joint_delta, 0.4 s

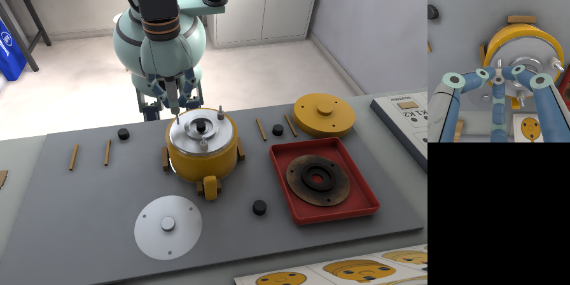R joints -4 19 110 -1 43 -55, 441 34 161, 1 0 -100, 50 87 0, 11, tips 0 -14 147, 11 7 147, -12 7 146. Torso joints 273. Base. Camera 881 52 518, -66 9 -74, 16 99 -2

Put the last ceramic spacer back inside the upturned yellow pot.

R500505502500494500489t500508496i493494496m506497497 B500500500
